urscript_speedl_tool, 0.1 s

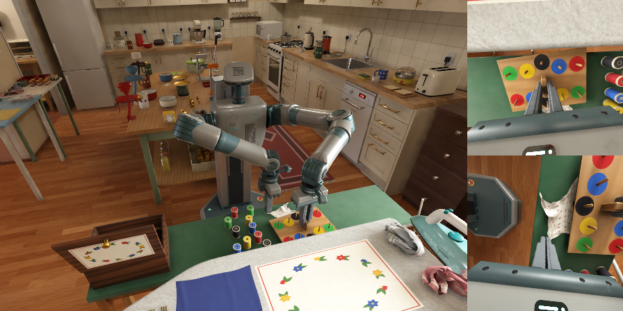R 129 813 825, 0 100 0, 25 0 -97, 2. L 264 785 720, 0 100 0, -94 0 -34, 13. Base. Camera 1633, -2 54 84, 100 3 0

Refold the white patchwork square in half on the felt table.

speedl(in_tool([0.000, 0.000, 0.000, 0.00, 0.00, 0.00]), a=5) # right
rq_move(255) # right
speedl(in_tool([-0.001, 0.000, 0.032, 0.00, 0.00, 0.00]), a=5) # left
rq_move(242) # left
set_base([0.000, 0.000, 0.00])
